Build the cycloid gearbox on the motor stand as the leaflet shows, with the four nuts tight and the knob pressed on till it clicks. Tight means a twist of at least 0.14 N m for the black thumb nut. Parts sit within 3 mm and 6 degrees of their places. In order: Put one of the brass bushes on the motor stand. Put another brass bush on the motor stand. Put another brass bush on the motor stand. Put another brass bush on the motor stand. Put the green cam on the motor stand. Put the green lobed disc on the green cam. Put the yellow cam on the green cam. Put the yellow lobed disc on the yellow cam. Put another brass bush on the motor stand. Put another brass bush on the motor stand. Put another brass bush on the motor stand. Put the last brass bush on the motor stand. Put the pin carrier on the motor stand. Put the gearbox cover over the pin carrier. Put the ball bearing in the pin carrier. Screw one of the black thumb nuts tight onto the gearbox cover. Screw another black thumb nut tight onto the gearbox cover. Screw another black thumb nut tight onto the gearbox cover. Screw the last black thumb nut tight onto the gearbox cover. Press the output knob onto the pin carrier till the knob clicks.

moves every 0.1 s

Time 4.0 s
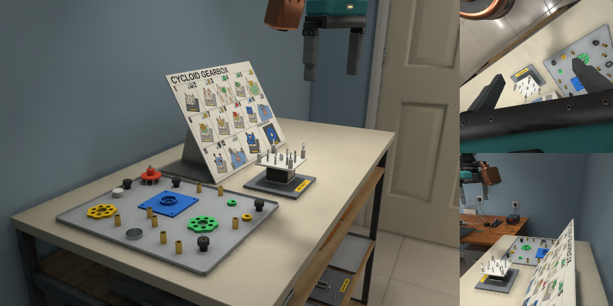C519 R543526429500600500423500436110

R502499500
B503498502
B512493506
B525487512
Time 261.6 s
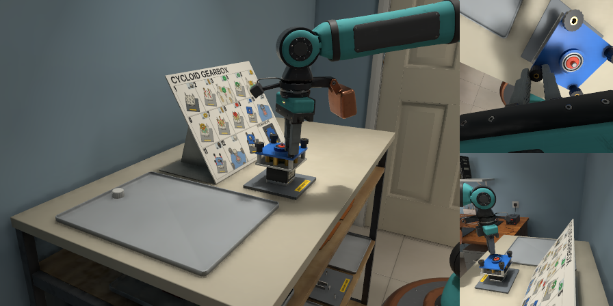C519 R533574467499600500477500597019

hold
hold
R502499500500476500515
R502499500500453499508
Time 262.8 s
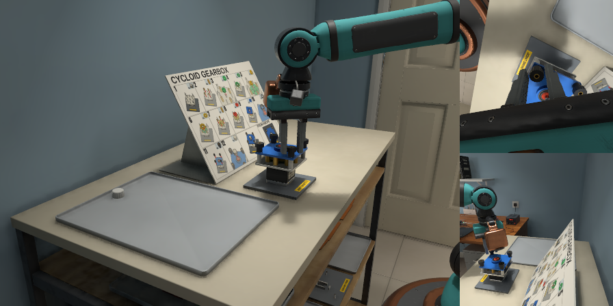C519 R533574467501600500403501474027

R501498500500423501500
R501499501500423501500
R501499501500423500500
R502499501500423500500
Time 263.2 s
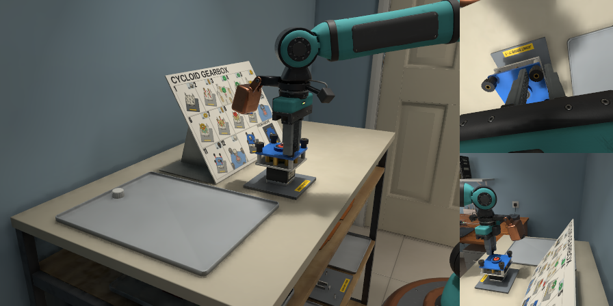C519 R533574468501600500454501411027

R502499500500423500500
R502499500500423501500
R501499500500423501500
R501498500500423500500
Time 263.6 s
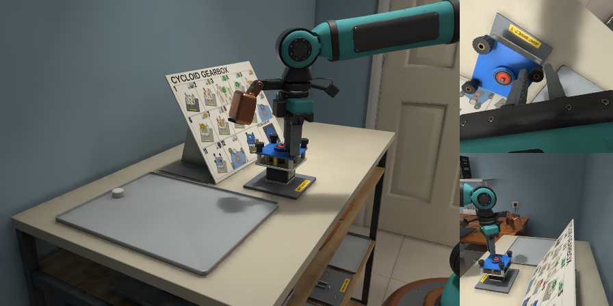C519 R533574468500600501535501406027

R501498500500423500500
R501498500500423500500
R501499500500423500500
R501499500500423499500
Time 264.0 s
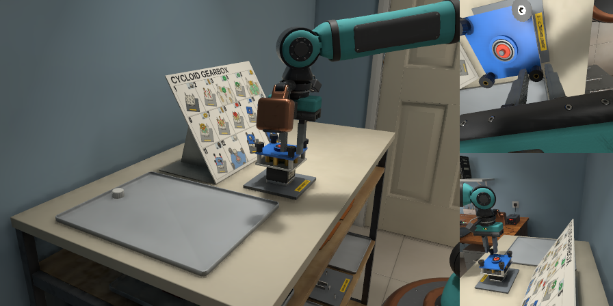C519 R533574467499600501593501463027

R501499500500423499500
R501499500500423499500
R501499500500423500500
R501499500500423500500
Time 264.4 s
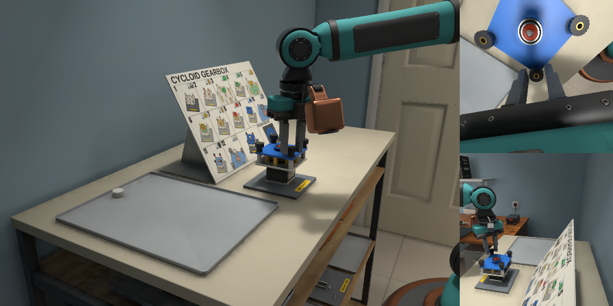C519 R533574467500600500590500544027

R501499500500423500500
R501499500500426500500
R501499500500446500500
R502498500500472500472
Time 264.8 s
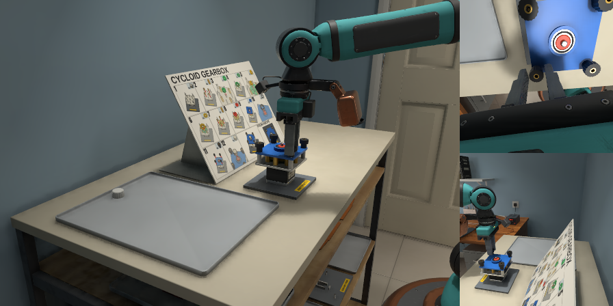C519 R533574467499600499532501595027

R502498500501510500500
R502498500501541500500
R502498500500563500500
R502498500500572500500
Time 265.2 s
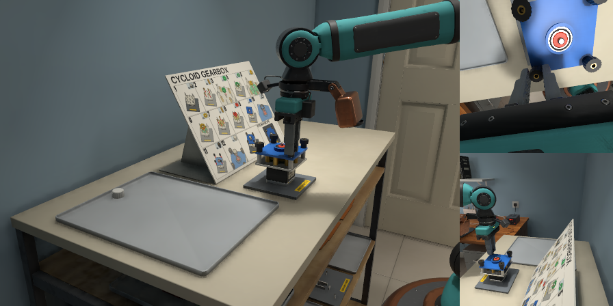C519 R533574467499600500555500584020

R502498500500576500500
R502498500500577500500
R502498500499577500500
R502498500499577500500
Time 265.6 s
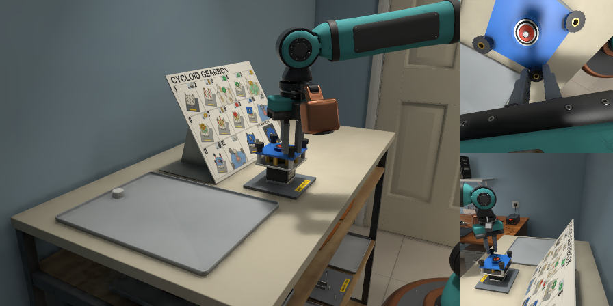C519 R533574467500600501599500516020

R502498500499577500500
R501498500500577500500
R501498500500577500500
R501498500500577500500
